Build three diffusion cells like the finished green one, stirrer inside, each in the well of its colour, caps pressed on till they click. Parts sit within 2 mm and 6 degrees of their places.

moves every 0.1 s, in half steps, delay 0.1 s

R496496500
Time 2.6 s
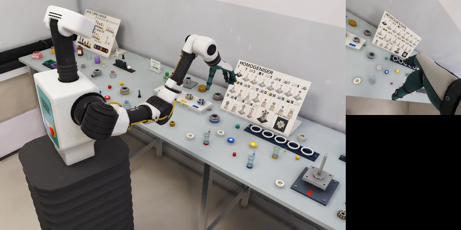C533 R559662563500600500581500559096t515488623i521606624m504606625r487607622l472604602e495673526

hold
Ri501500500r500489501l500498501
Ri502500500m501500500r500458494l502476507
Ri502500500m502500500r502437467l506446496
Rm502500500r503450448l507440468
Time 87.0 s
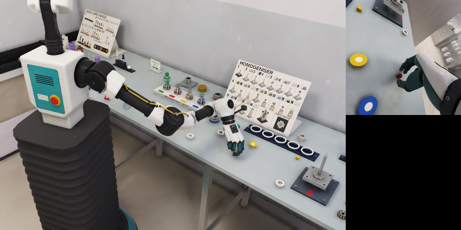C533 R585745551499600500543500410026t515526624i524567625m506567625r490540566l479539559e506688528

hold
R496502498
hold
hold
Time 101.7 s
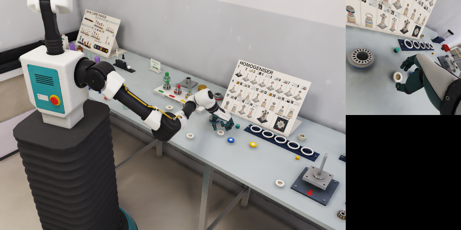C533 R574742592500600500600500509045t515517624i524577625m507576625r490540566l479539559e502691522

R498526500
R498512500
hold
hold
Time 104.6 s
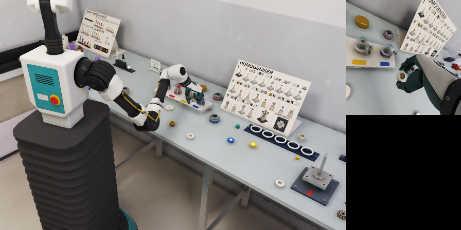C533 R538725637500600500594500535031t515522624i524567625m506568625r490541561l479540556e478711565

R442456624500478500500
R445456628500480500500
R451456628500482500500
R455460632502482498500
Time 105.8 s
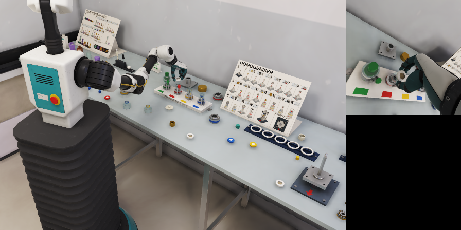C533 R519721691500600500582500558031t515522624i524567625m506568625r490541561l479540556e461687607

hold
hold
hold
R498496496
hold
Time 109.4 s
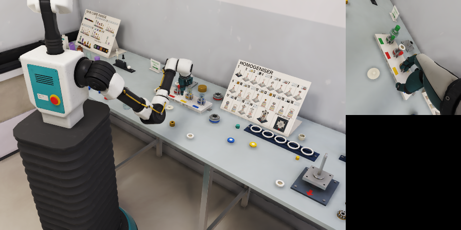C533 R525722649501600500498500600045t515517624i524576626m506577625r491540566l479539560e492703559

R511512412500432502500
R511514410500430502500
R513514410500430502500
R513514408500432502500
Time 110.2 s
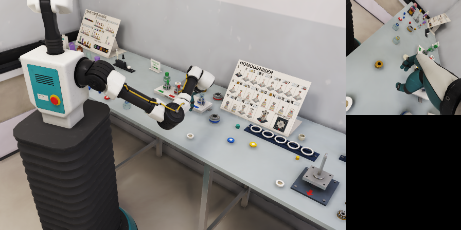C533 R529728618500600500425500566045t515517624i524576626m506576625r491540566l479539560e507688538

R514518396498438500500
R514520396498442500500
R514522396498448500500
R513524404500456500500
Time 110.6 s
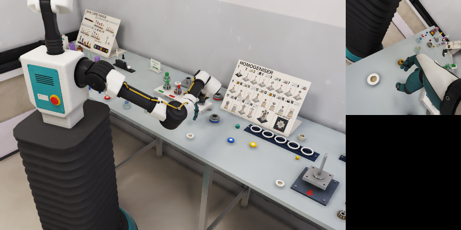C533 R533732597500600501403500526045t515517624i524576626m506576625r491540566l479539560e510681530

R509528426498470500500
R506528450498484502500
R501518476498494500500
hold
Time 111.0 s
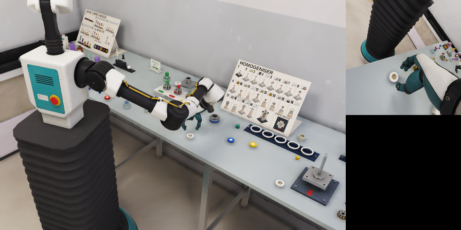C533 R534737585500600500400500509045t515517624i524576626m506576625r491540566l479539560e511678525

hold
R498496500500500500500
hold
hold
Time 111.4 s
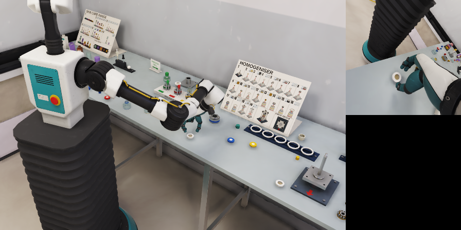C533 R535738584500600500400500508045t515517624i524576626m506576625r491540566l479539560e511678525

R496508502
R494520502
R494534502
R496538502
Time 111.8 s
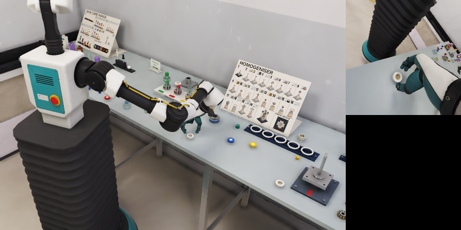C533 R534741584500600500400500508045t515517624i524576626m506577625r491540566l479539560e510680525

R496534502
R496526500
R498512500
hold
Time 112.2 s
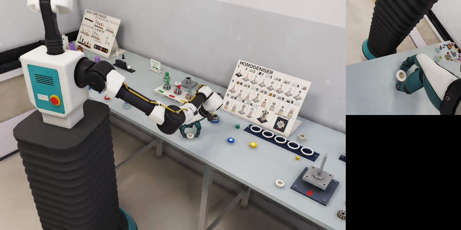C533 R534748584500600500400500508045t515517624i524576626m506576625r491540566l479539560e507686528

hold
Rt500505500i500494500m500495500
hold
Rt500505500i500494500m500495500
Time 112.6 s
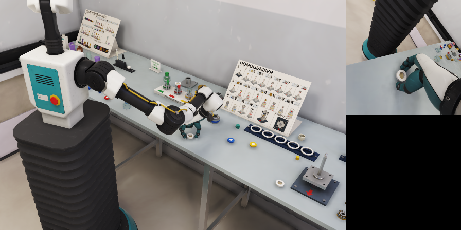C533 R534748584500600500400500508040t515519624i524574626m506574625r491540566l479539560e507686528

Rt500504500i500494500m500495500
Rt500504500i500494500m500495500
Rt500504500i500493500m500495500
Rt500501500i500498500m500499500
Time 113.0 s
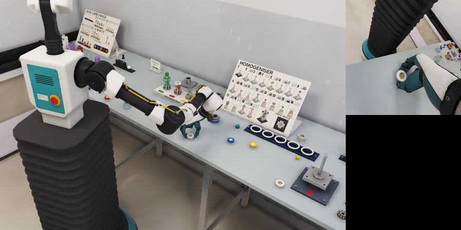C533 R534748584500600500400500508031t515522625i524568626m506568626r491540566l479539560e507686528

Rt500504499i499497499m500499499r499500499l500500499
R498496500r499500498l500500498
R496478508500506500500t501506499i499496499m500497499r500500497l500500497
R489458520500512500500i500496499
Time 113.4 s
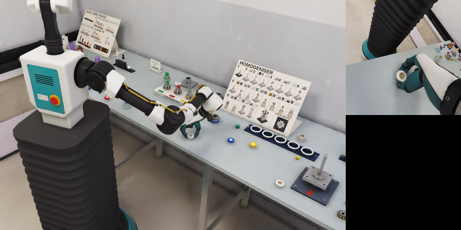C533 R534748584500600500400500508031t515522624i524568626m506568625r490540565l479540558e507686528

R480446547500526498500
R471450573500540498500r500501498l500500499
R469456591500554500500
R468460597502562502500
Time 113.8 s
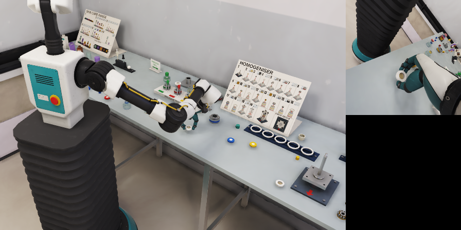C533 R531739594501600500404501527030t515522624i524567626m506567625r490540562l479540556e509683527

R472464597502568500500
R479468595502572500500
R485470592500574500500
R487470590502574500500
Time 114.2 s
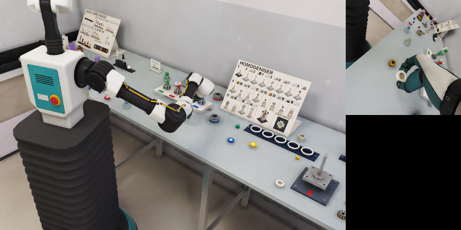C533 R526733612500600500425500566030t515522624i524567626m506567625r490541561l479540556e508684529

R491470588502574498500
R493470586502574498500
R499470588500576500500
R501470586500576500500
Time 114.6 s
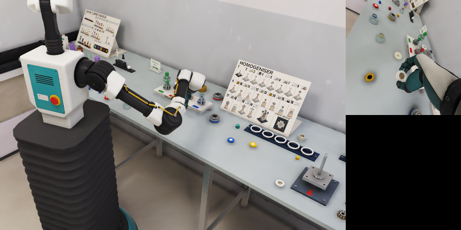C533 R525728628500600500464500593030t515522624i524567626m506567625r490541561l479540556e504692535

R505470588500576498500
R509470588500576498500
R513470591500574498500
R517470591500572498500
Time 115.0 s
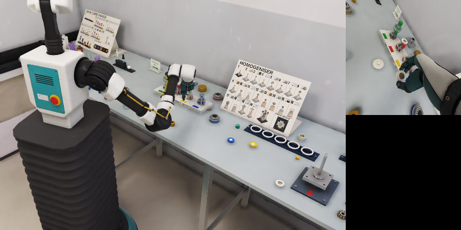C533 R527723645499600501512500599030t515522624i524567626m506567625r490541561l479540556e493703553

R521470595498570498500
R525470595498566498500
R529478597498560498500
R529490591498550496500
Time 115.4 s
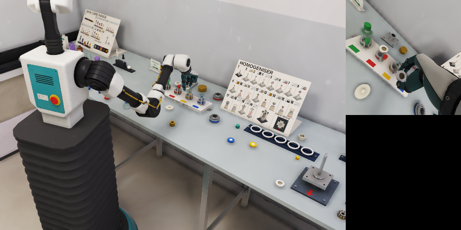C533 R531718663498600501553500584030t515522624i524567626m506567625r490541561l479540556e480703579

R524510569498534496500
R514524543498520496500
R507522516
R500510504
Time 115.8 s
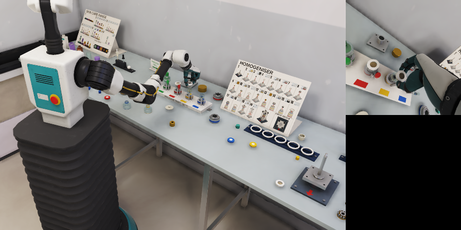C533 R536721676499600500570501571030t515522624i524567626m506567625r490541561l479540556e474694595

hold
hold
hold
R498506502
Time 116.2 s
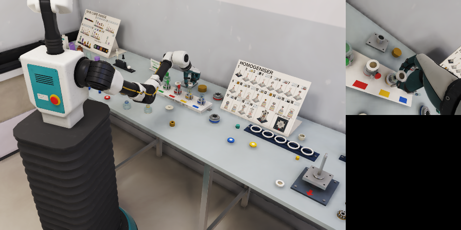C533 R536721676500600500570500571030t515522624i524567626m506567625r490541561l479540556e474694595

R500514504
R500524502
R500528500
R498528498
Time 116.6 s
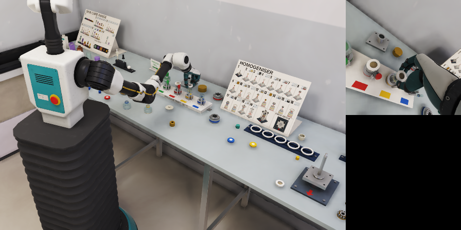C533 R536724676500600500570500571030t515522624i524567626m506567625r490541561l479540556e474694596

R498520500
R496510500
hold
hold
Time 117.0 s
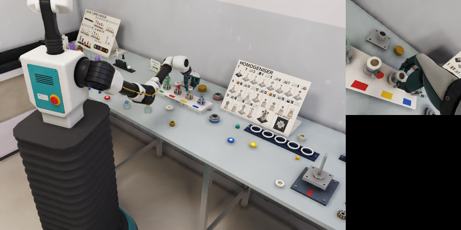C533 R536728676500600500570500571030t515522624i524567626m506567625r490541561l479540556e473695595

hold
R498498498t500504500i499498500m500499500
Rt500501500i500499500
R498496498t500499500i500501500m500501500
R498492498t500497500i500503500m500503500
R498474496500502500500t500495500i500505500m500505500
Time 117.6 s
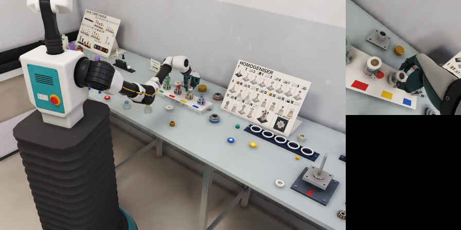C533 R536728676500600500570500571032t515521625i524568626m506568625r490541561l479540556e473695595

R504454488500504500500t500495500i500509500m500507500r500500502l500500502
R524442459502510500500t500499500i500506500
R547450426500518500500r500500502
R566468398500526500500r500500502l500500502
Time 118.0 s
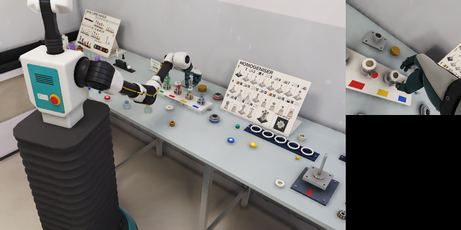C533 R539721672500600500573500568044t515517625i524576626m506575625r490541563l478540558e475694594

R574482389500530500500i500499500r500500502
R576492385500532500500
R576496385500534500500r500500501
R574496387500532500500
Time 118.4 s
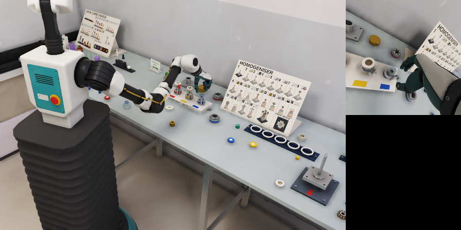C533 R553718652500600501585500553043t515518625i524575626m506576625r490541565l478539559e485698581

R570496390498530500500
R559494408498522500500
R545494430500514500500
R526496459500506500500
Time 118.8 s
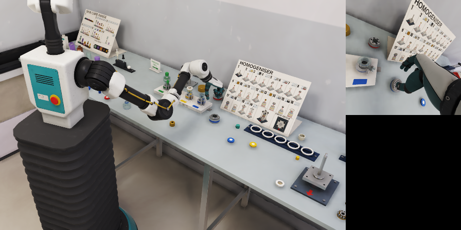C533 R566718632500600500593500537043t515518625i524575626m506576625r490541566l478540559e494698566

R509496482
hold
hold
hold
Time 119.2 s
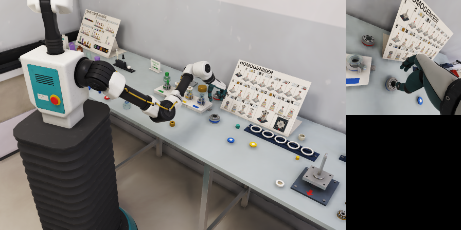C533 R569718629500600500593500535043t515518625i524575626m506576625r490541566l478540559e497697561

hold
B500499500
B499494500
B497487499
B496480499
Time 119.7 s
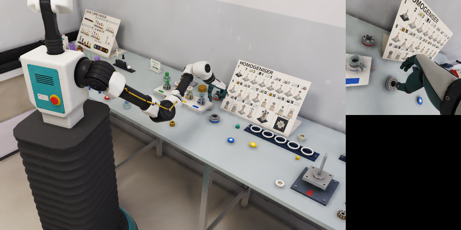C533 R569718629500600500593500536043t515518625i524575626m506576625r490541566l478540559e498697561

B495474499
B494469499
B492464499
B492459499
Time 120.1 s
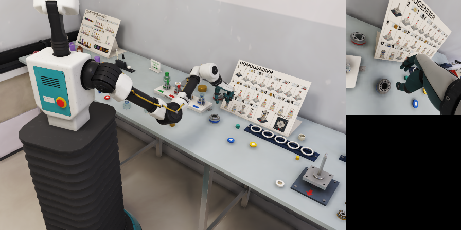C533 R579719623500600500594500535043t515518625i524575626m506576625r490541566l478540559e507697555

B491456499
B491454499
B490453499
B490452499
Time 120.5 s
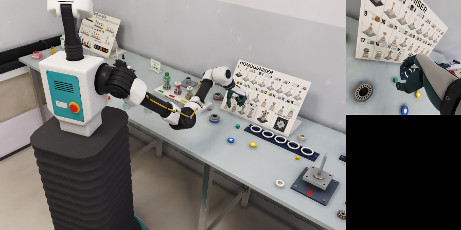C533 R594719613500600500594500535043t515518625i524575626m506576625r490541566l478540559e522697545

B490453498
B491454498
B492458499
B492461499
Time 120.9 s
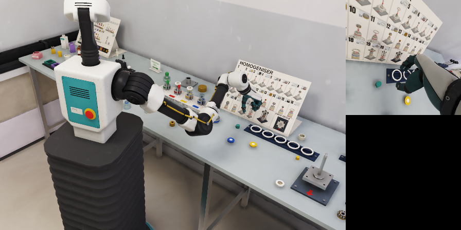C533 R611719602500600500594500535043t515518625i524575626m506576625r490541566l478540559e539697535

B493466499
B494471499
B496477499
B497484500
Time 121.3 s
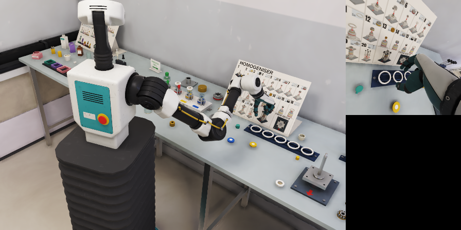C533 R624718594500600500594500534043t515518625i524575626m506576625r490541566l478540559e551697527

B498491500
hold
hold
hold
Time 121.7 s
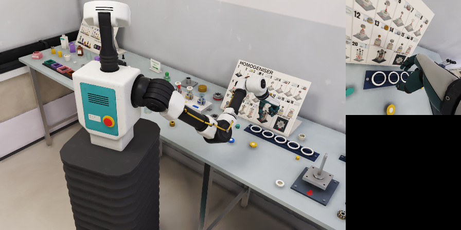C533 R628718591500600500594500534043t515518625i524575626m506576625r490541566l478540559e555697524

hold
hold
hold
hold
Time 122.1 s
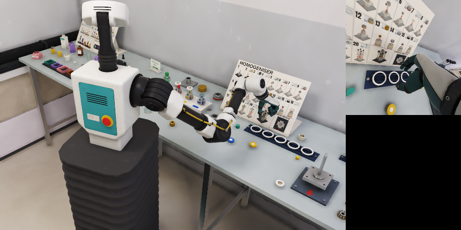C533 R628719591500600500594500534043t515518625i524575626m506576625r490541566l478540559e555697524

hold
R508502480500504500500t500506500i500494500m500495500
R525510459500508500500
R546520431500514500500t500506500i500493500m500495500
